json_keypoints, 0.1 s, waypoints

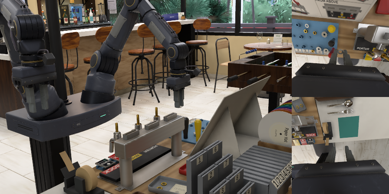R 430 -412 312, 0 0 -100, 0 -100 0, 30. L 478 220 170, 0 0 -100, 0 -100 0, 18. Base. Camera 1292 -952 579, -63 74 -25, 77 64 -4
{"right": {"points": [430.7, -411.3, 431.6, 430.4, -387.0, 311.5, 430.5, -436.6, 311.7]}, "left": {"points": [477.8, 219.9, 290.2, 478.4, 201.2, 170.2, 478.3, 239.5, 170.3]}, "base": [0.0, 0.0, 0.000]}

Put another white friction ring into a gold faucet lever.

{"right": {"points": [430.6, -412.1, 431.4, 430.4, -387.4, 311.4, 430.4, -436.9, 311.5]}, "left": {"points": [477.7, 159.5, 315.2, 477.5, 149.3, 195.2, 477.5, 169.7, 195.2]}, "base": [0.4, -0.3, 0.000]}
